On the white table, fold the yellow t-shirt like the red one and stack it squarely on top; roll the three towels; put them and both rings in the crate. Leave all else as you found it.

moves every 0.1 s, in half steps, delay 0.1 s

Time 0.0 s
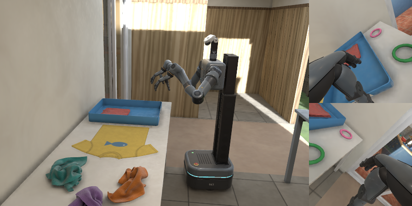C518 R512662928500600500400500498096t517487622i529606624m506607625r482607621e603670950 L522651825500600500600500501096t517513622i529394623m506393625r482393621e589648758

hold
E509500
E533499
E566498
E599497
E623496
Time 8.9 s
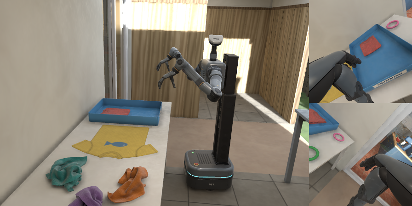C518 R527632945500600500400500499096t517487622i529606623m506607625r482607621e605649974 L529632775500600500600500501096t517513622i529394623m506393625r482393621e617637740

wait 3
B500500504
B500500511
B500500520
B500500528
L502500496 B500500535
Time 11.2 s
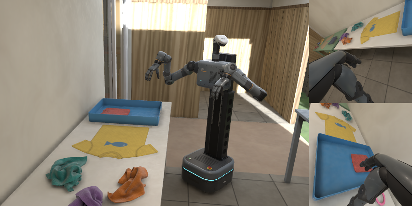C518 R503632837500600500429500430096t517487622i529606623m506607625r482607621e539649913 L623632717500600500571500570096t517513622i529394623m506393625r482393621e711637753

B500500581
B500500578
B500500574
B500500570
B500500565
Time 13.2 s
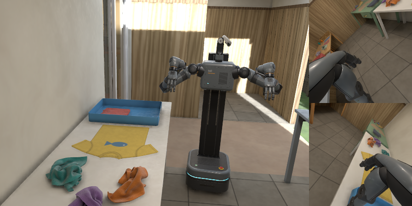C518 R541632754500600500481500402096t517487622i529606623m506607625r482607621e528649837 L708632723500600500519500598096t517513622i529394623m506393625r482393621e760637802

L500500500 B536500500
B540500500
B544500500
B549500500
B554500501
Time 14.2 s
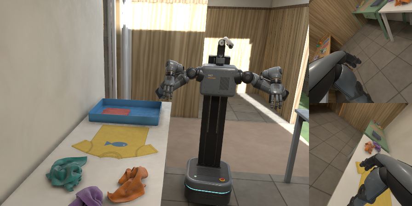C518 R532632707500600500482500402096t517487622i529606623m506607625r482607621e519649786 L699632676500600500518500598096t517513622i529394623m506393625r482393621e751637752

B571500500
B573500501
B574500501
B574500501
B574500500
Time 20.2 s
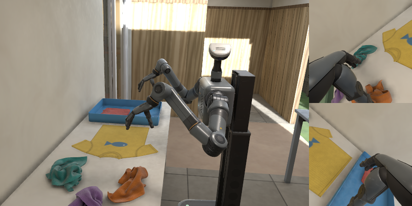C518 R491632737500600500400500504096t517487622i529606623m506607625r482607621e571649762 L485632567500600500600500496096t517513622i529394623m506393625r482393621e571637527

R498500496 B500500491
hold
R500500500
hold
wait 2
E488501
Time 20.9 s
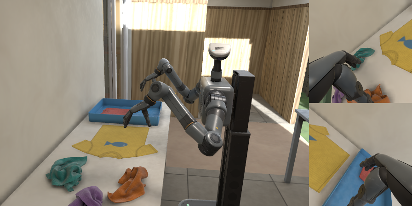C518 R494632741500600500400500507096t517487622i529606623m506607625r482607621e575649763 L482632571500600500600500493096t517513622i529394623m506393625r482393621e568637528

E465503
E434506
E403509
E376512
E356515
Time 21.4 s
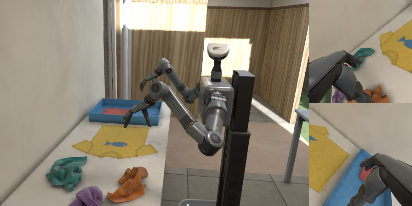C518 R494632741500600500400500507096t517487622i529606623m506607625r482607621e575649763 L483632571500600500600500493096t517513622i529394623m506393625r482393621e568637528

E343516
R501500502 E340516
E346515
E361514
L499500502 E385512
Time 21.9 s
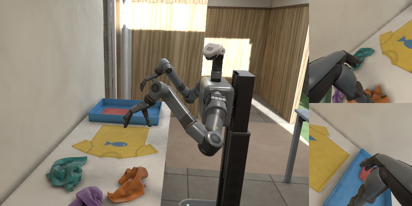C518 R494632741500600500400500507096t517487622i529606623m506607625r482607621e575650763 L483632571500600500600500493096t517513622i529394623m506393625r482393621e568637528

E414509
E448505
hold
hold
hold
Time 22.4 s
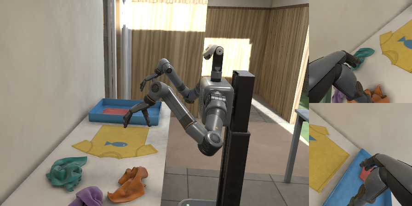C518 R494632741500600500400500507096t517487622i529606623m506607625r482607621e575650763 L482632571500600500600500493096t517513622i529394623m506393625r482393621e568637528

hold
hold
hold
R497520490t500502501i500498501m500498500r500498500e517496507 L507520522t500498501i500502501m500502500r500502500
R493540482t500505501m500499500r500495500e533494512 L515540541t500495501r500505500
R495548480t500516504i499492503m500495501e532502506 L517548551t500485504i499508503m500505501
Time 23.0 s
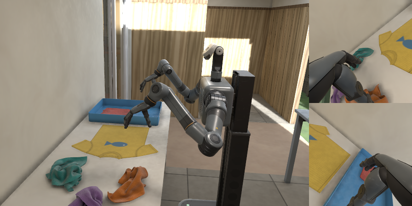C518 R494635739501600500400501507096t517488622i529605624m506606625r482605621e576649763 L483635574500600500600500493096t517512622i529395624m506394625r482394621e568638528

R495546482t500502501i500497501m500495500r500497500 L515546551t500498501i500503501m500504500r500503500
R495538484t500501500i500496500r500497500 L513536539500502500500t500499500i500504500m500504500r500504500
R495526488500502500500i500499499m500496499r500497500 L508524526t500502499i500501499m500504499
R497518490t500505501m500499500 L507520520t500492501i500501500m500501500
R497518492t500500499i500504498m500499500 L505518518t500501500i500496498m500501500e490554531
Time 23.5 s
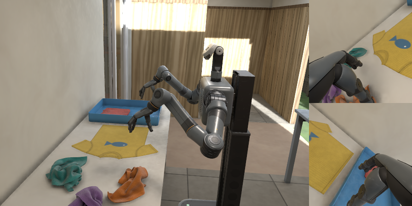C518 R492645735500600500400500508086t517495624i528595627m506600624r483599621e582651763 L487645585500600500600500492087t517506624i528405627m506400624r483401621e570640529

R497520492t500502500m500498500r500497500 L505520520t500500501i501495499m500502501r500503500e472620586
R495526490t500498499i501506498m500498500r500499500 L508528532t500506499i501494498m500502500r500502500e465650635
R495536486t500501500i500502498m500497500r500498500 L511536543t500500499i500498498m500503500r500502500e478628648
R495542484t500503500m500495500r500496500 L515540549i500500499m500504500r500503500e499590628
R495546482 L517544549t500497500i500499499m500504500e519560597
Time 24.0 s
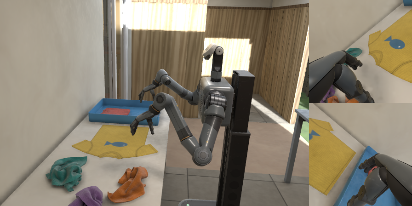C518 R491652732500600500400500508084t517497624i528597626m506597624r483597621e584653762 L489652593500600501600500493085t517505624i528404627m506403625r483403621e565667553

R495548480t500504500i500498499m500495500r500495500 L517548549t500496500i500503498m500505500r500505500e531540566
R495548478t500504500i500495500 L517548551500502500500t500495500i500503498m500504500e534524536
R493548478t500504500i499495500m500495500r500495500 L515550551i500497499m500505500r500505500
R493548478t500504500i499495500 L517550551t500496500i501489499m500504500
R493548480500502500500t500504500i500495500m500495500r500495500 L517548551t500496500i501490499m500505500r500505500
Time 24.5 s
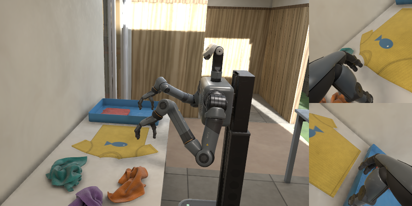C518 R490665727500600500400500508071t517503624i528592625m506590624r484590621e587656760 L493665606500600500600500492075t517499624i528405626m506410625r484410621e573677569

R495548480t500504500i500495500m500496500r500496500 L515548551t500496500m500504500
R495548480t500504500i500495500m500495500r500495500 L515548551t500496500m500505500r500505500
R493550480t500504500i500495500m500496500 L517548551t500496500m500504500r500504500
R493548480t500504500i500495500m500495500r500495500 L517548551500502500500t500496500m500505500r500505500
R495548480t500504500i500495500 L515548551t499496500m500504500r500504500
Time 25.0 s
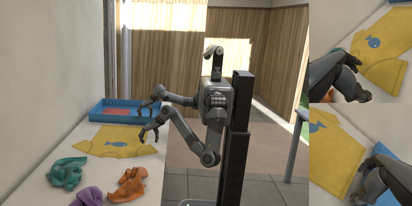C518 R488678721501600500400501508058t517509624i527584625m506583624r484584621e589660757 L498678620500600500600500492069t517493624i529399625m506417625r484417621e580679571

R495548480t499504500i500495500m500495500r500495500 L516550553t499492500m500505500r500505500
R495548480500502502500t499504500i500495500r500496500 L515548551t500495500i500502501m500502500r500495500
R495536484t500504500 L513536539t501485499i499510502m500505499r500495500
R497518492 L507518520t500499500i500503500m500502500r500503500
Rt501510499i500494500m500497500 Lt500499500i500505499m500501500r500505500
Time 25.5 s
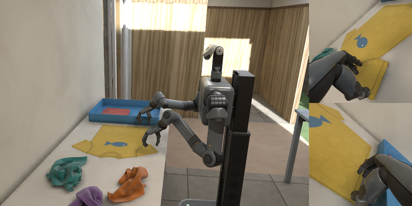C518 R486689717500600500400500509046t517515624i526577625m506578624r485578621e590664753 L501689632500600500600500491051t517481624i528405627m506423624r484416621e584680574

Rt500501500i500499500m500499500 Li500504498r500505500
Ri500501500 Li499507499r500502500
Rm500501500 Li499509499r500502500
Li499511500
Lt500497500i500501500m500501500
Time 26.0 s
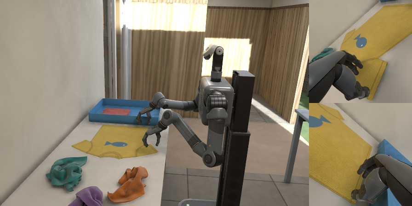C518 R486690717500600500400500509044t517517624i526577625m506577624r485577621e590664753 L501690633500600500600500491048t517483624i527415625m506423625r485422621e585680574

R500502500 L500502500t501485497i500505500m500504499
R500510500 L500508500t500501500i500504500m500499500
R500518500 L500516498i499506500m500498500
R500520500 L500522498
R500522500 L500522498i500501500
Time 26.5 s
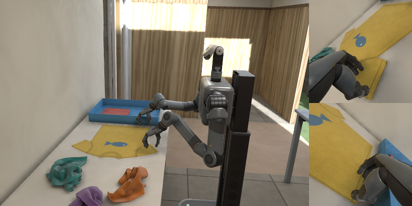C518 R486691717500600500400500509044t517516624i526577625m506577624r485577621e590664753 L501691632500600500600500491041t517480623i526422625m506423624r485423621e585680573

R502522500 L500522500
R502522500 L500520500
R500516500 L502518500
R500512500 L502514500
R500512500 L500512500
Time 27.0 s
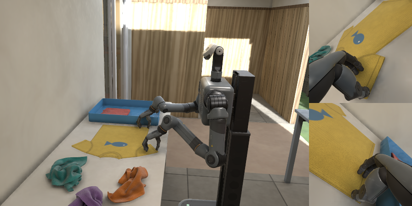C518 R486697717500600500400500509044t517516624i526577625m506577624r485577621e592665752 L502697632500600500600500491044t517483624i526423625m506423624r485423621e588680572

R500510500 L500510500
R500506500 L500508500
hold
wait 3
R496502500t500504500i500498500m500499500r500495500 L498506500t500497500i500502500r500504500
R494504500t501512498i500494499m500497499r501494500 L496504500t501488498i500506499m500503499r501506500
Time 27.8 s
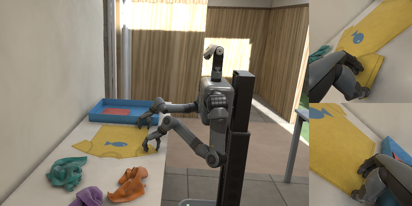C518 R487699717499600500400499509044t517516624i526577625m506577624r485577621e592665752 L501698632500600500600500491044t517484624i526423625m506423624r485423621e588680572

R494504500t502523495i499488498m500494499 L494504500t502476495i499512498m500506499
R494502500t503532490i499482496m500490498r500496500 Lt503466490i499519496m500510498r500504500
Rt502527490i499483496m500490498r500496500 L496504500t503472490i499517495m500510498r500504500
R496500500t501516494i499488497m500491498r501494500 L496502500t502484494i499513497m500509499r501506500
R496500500t500504500i499494499m500494500r501493500 L494500500t501495499i499507499m500506500r501507500
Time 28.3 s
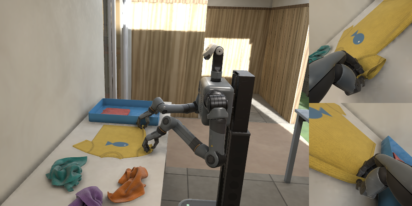C518 R485699717500600500400500509002t519546617i525561622m506567622r485570621e591666751 L500699632500600500600500491002t519454617i525439622m506432622r485430621e588680572

R494500500t500500502i500495500m500497501 Lt500499501i499506500r501506500
R494500498t500498502r500495500 L496500498t500501501r500505500
R494500500t500497502i500496499r500496500 L496502498t500502502i500504500m500501501r500505500
R496502500t500496503i500497500m500499501r500496500 L494502498t500504502i500502500
R496502500t500497502 L494502500t500501502i500502500m500501501r500503500
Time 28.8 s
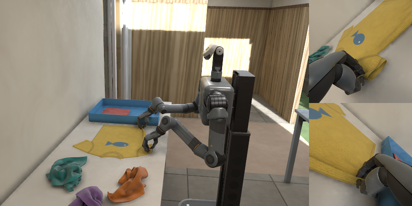C518 R484699717500600500400500509000t518544619i525560623m506562623r486561621e590666751 L499698632500600500600500491000t518457619i525442623m506438623r486439621e587680573

R494500500t500503499i500496499m500497500r500498500 L494502500t500497500i500503499m500502500r500502500
R494500500t501507497i500494498m500496499r500497500 Lt500494499i500504499m500503500r500502500
R494502500t501509497i499493498m500496499 L494502500t501489496i499507498m500504499r500502500
R494502500t501512495i499491497 L494502500t502486494i499510497m500505499r500502500
Rt503522490i499486495m500494498 L494502500t503481491i499513495m500506498r500502500
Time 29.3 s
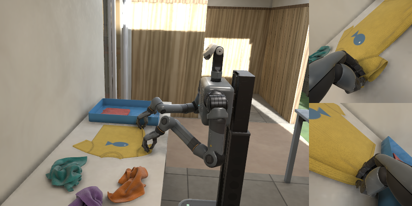C518 R483699717500600500400500509000t518542620i525558623m506558623r487557621e589666751 L498698632500600500600500491000t518458621i524443623m506441623r487443621e586680573

R496500500t503523489i499485494m500493497r500499500 L494502500t503479489i499515494m500506498r500502500
R494500500t503523488i499484493 Lt504476488i499516493m500506498r500502500
R494502502t504523488i499483493m500492497r500498500 L496502502
Ri499482493 L496502502t504476488i499517493m500506498
Rt504523488r500498500 Lt504476487r500501500
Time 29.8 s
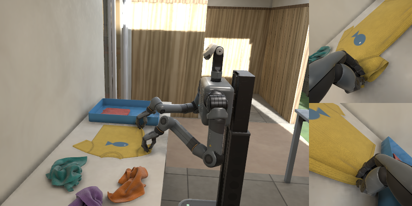C518 R481699717500600500400500509000t517544620i525558624m506557623r487555621e588666751 L497698633500600500600500491000t517456620i524443624m506444623r487446621e585680573

Rt504524488 Li499518492m500507497
Rt504525487i498482492m500492496 Lr500502500
Rr500499500
Ri498481492m500491496 Lt505475487
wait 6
Li498518492
hold
R498500500 L498496500
R498496500 L492480501
R498492500 L488466501
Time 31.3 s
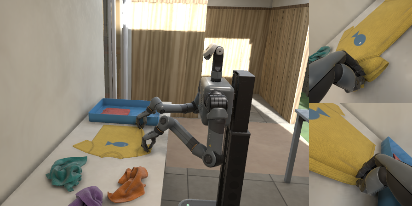C518 R481699717500600500400500509000t517544621i524558624m506557624r487553621e588666751 L496698633500600500600500491000t517455621i524443624m506444623r487448621e584680574

R498488500 L486460501
R498488500 L488458501
R498488498 L488458501e468498506
R498486498 L484460501
R498486500 L476460502
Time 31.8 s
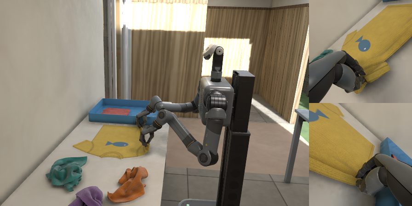C518 R481697717500600500400500509000t517544621i524558624m506557624r487553621e587665751 L494689633500600500600500491000t517455621i524443624m506444623r487448621e577680576

R498486500 L470460504
R498486500 L468460504
R496486500 L468458502
R498486500 L468458502
R498484500 L468460502
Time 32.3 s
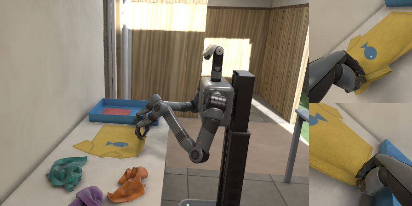C518 R480693717500600500400500509000t517544621i524558624m506557624r487553621e585665752 L486677634500600500600500491000t517455621i524443624m506444623r487448621e565679581

R498484500 L468460502
R500478500 L474456502500500502500
R508462499500500502500e497488512 L488450503
R512450499 L500446502500500504500
R514446499500500504500 L504442500500500506500
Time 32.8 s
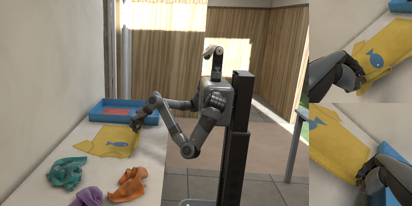C518 R480687717499600500400499509000t517544621i524558624m506557624r487553621e584663753 L479665634500600500600500491000t517455621i524443624m506444623r487448621e554675586

R514446499500500504500 L504444498e466482502
R512446499500500504500 L502444500500500504500e462478497
R512446497 L502444500500500504500e462478503
R512446497500500504500 L502444500500500504500e460474497
R512446497 L502442502500500504500e443450452
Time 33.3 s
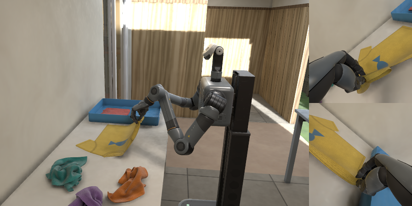C518 R484672717496600500401496509000t517544621i524558624m506557624r487553621e583661755 L479650634496600500599505491000t517455621i524443624m506444623r487448621e545670587

R512446499500500504500 L502444500500500504500e432422408
R512446497 L502446496e438414410
R512446495500500504500 L504446494500500502500e451418433
R510454497 L504454498e467438458
R506478502 L502474500502500502500e485468481
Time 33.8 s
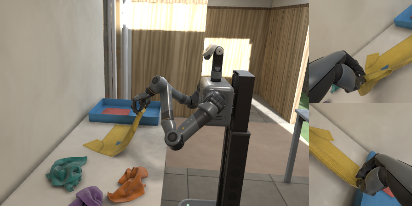C518 R487657716492600501401492509000t517544621i524558624m506557624r487553621e580658757 L480635634492600500599508491000t517455621i524443624m506444623r487448621e530652570

L500492502
R500500502
hold
hold
hold
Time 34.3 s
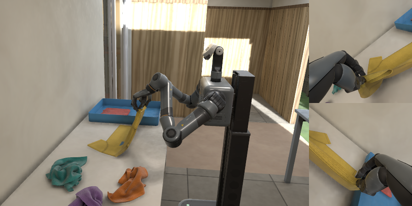C518 R487655717492600501401492509000t517544621i524558624m506557624r487553621e579658757 L480632634491600501599509491000t517455621i524443624m506444623r487448621e528648568

hold
hold
hold
hold
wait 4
R500500498 B496500499
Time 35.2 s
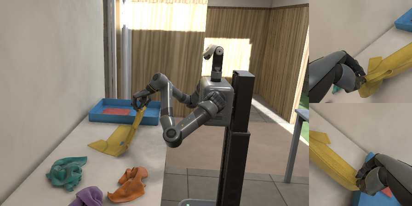C518 R487655717492600501401492509000t517544621i524558624m506557624r487553621e579658757 L480632634491600501599509491000t517455621i524443624m506444623r487448621e528648568

B484500499
B468500500
B455500500
B450500500
B453500500
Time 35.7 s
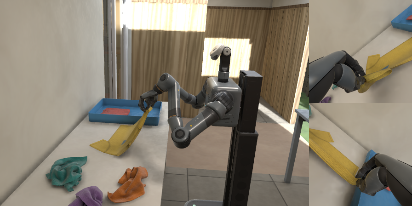C518 R502655716492600501401492509000t517544621i524558624m506557624r487553621e590658756 L494632633492600501599508491000t517455621i524443624m506444623r487448621e540648567

B464500500
B480500500
hold
hold
hold
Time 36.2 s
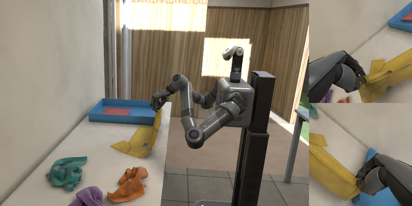C518 R515654715491600501401491509000t517544621i524558624m506557624r487553621e606658755 L508632632491600501599509491000t517455621i524443624m506444623r487448621e556648566

hold
hold
hold
hold
hold
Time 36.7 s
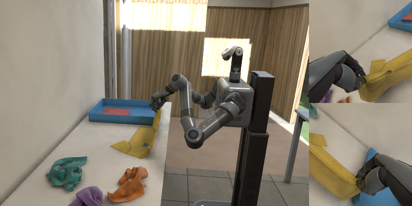C518 R515655715491600501401491509000t517544621i524558624m506557624r487553621e606658755 L508632632491600501599509491000t517455621i524443624m506444623r487448621e555648566

hold
R502494500 L502494500
R502474500500500502500 L502476500500500502500e487474489
R502454500500500504500 L502454500500500504500e476448478
R502444500500500506500 L502442498500500506500e474436476
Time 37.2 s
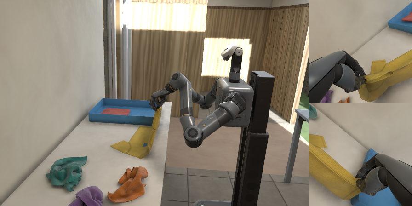C518 R515651715490600501401490509000t517544621i524558624m506557624r487553621e605657755 L508629632490600501599510491000t517455621i524443624m506444623r487448621e554646565

R504442498500500506500 L502442498500500506500e479438481
R504442500502500506500 L502442500500500506500e481442485
R502442500502500506500 L502442500500500506500e483444487
R502442500500500506500 L502442500502500506500e485444491
R502442500500500506500 L502442500502500506500e487446493
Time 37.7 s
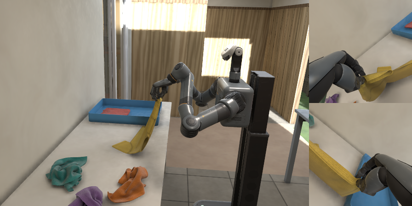C518 R515636715485599502402485509000t517544621i524558624m506557624r487553621e597653756 L508613632485599501598515491000t517455621i524443624m506444623r487448621e548630560

R504444498 L502442500e489444493
R504444500500500502500e473464512 L504444500500500502500e492444495
R504444500e482450525 L504446498500500502500e492444495
R506446500500498502500e486446527 L504446500500500502500e496448496
R506444500e488444525 L504444500e498448498
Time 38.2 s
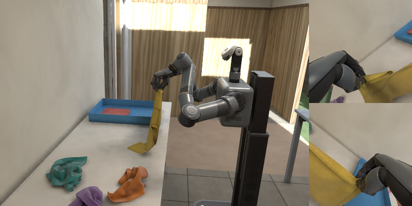C518 R516621715482598502402482509000t517544621i524558624m506557624r487553621e590644759 L508598632482598502598518491000t517455621i524443624m506444623r487448621e546615559

R504444500498500502500e490442523 L504446500500500502500e498448498
R504446500e494440522 L506446500e500450500
R506446500500500502500e497440520 L506446500500500502500e502452500
R506444500e499438518 L504444500e506448498
R506446498500500502500e503438516 L504446500500500502500e512446493
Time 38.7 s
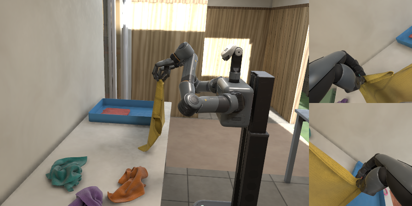C518 R517606715481598502402481509000t517544621i525558624m506557624r487553621e587629765 L510584632481598502598519491000t517455621i524443624m506444623r487448621e545601558

R504446498e505438516 L504446498e514444493
R504448500500500502500e509442511 L504448498502500502500e516448495
R504468500e507464508 L504468500e510468497
R502488500
hold
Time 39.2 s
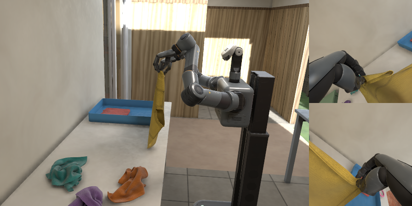C518 R518595714480598502402480509000t517544621i525558624m506557624r487553621e588614769 L511572632480598502597521491000t517455621i524443624m506444623r487448621e548588557

L498500498
hold
hold
hold
hold
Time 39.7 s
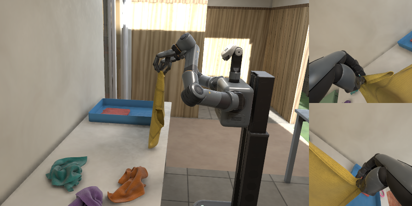C518 R518595714480598502403480509000t517544621i525558624m506557624r487553621e588614769 L511572632480598502597521491000t517455621i524443624m506444623r487448621e548588557

hold
hold
hold
hold
hold
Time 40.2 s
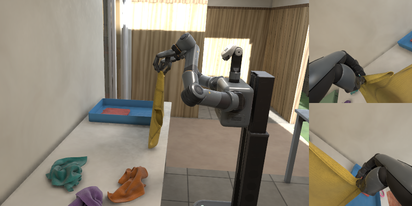C518 R518595714480598502403480509000t517544621i525558624m506557624r487553621e588614769 L510572632480598502597521491000t517455621i524443624m506444623r487448621e548588557

hold
hold
hold
hold
hold
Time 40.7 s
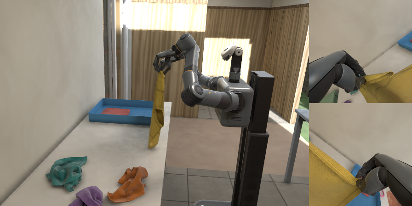C518 R518595714480598502403480509000t517544621i525558624m506557624r487553621e588614769 L510572632480598502597521491000t517455621i524443624m506444623r487448621e548588557

R490502501e504494502 L490502499e504496496
R478504502e506486504 L478504500e506492496
R472506502e506484504 L474504500e508490493
R472508500e506486504 L472508500e508492493
R470516502 L470516502e509492489
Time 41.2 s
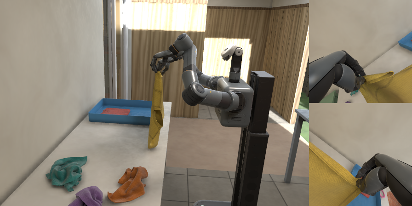C518 R513596715480598502402480509000t517544621i525558624m506557624r487553621e589611769 L506573632480598502597520491000t517455621i524443624m506444623r487448621e549587556

R468526502 L468528502e511496485
R466534502 L466532502e505504490
R464536502 L464534502e500512496
R464534502 L464534502
R464532504 L464534502
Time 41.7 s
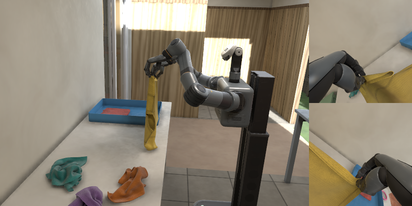C518 R504604715480598502402480509000t517544621i525558624m506557624r487553621e589613769 L497581633480598502598520491000t517455621i524443624m506444623r487448621e551587554

R466532504 L466534502
R466534502 L466534502
R466534502e487526491 L466534502
R464534502e485528489 L466534502
R464534502 L466532502
